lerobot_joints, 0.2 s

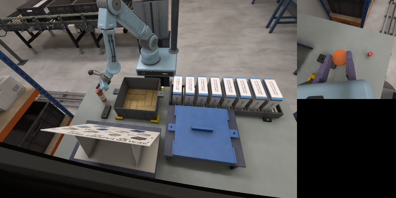R joints 30 31 6 133 -144 48 -34, 466 -293 146, 37 -69 -62, -87 -50 3, 36. Torso joints 503. Base. Camera 998 226 813, -56 -19 -80, -16 98 -12
{"j1.pos": 30.4, "j2.pos": 30.7, "j3.pos": 5.8, "j4.pos": 132.6, "j5.pos": -143.7, "j6.pos": 47.5, "j7.pos": -33.6, "grip.pos": 50, "t1.pos": 502.9, "forward.pos": 0.0, "left.pos": 0.0, "turn_left.pos": 0.0}

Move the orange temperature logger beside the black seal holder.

{"j1.pos": 29.9, "j2.pos": 31.9, "j3.pos": 5.6, "j4.pos": 133.1, "j5.pos": -146.7, "j6.pos": 51.3, "j7.pos": -32.3, "grip.pos": 37, "t1.pos": 502.7, "forward.pos": 0.0, "left.pos": 0.0, "turn_left.pos": 0.0}
